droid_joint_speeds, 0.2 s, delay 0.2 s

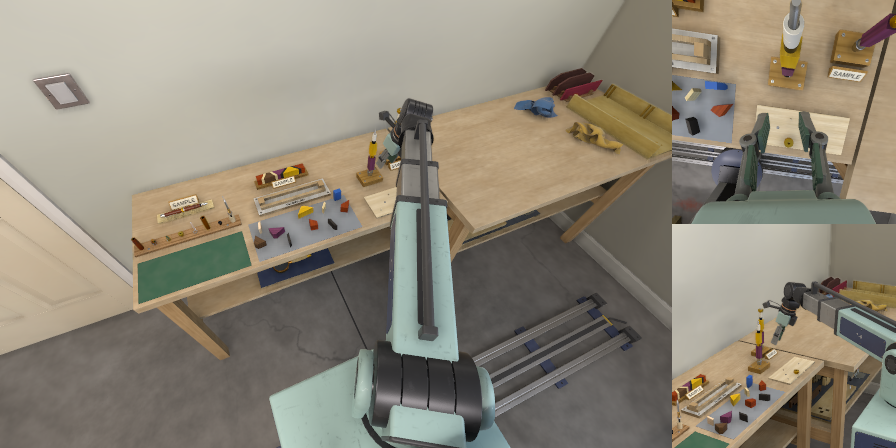R joints 31 92 91 92 13 -77 138, 679 -316 159, 34 6 -94, 18 -98 0, 38. Torso joints 656. Camera 24 141 838, 56 -23 -80, -39 -92 0

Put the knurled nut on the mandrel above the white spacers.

[0.02, -0.18, 0.001, 0.001, -0.28, -0.14, -0.55, 0.60, 0.000]
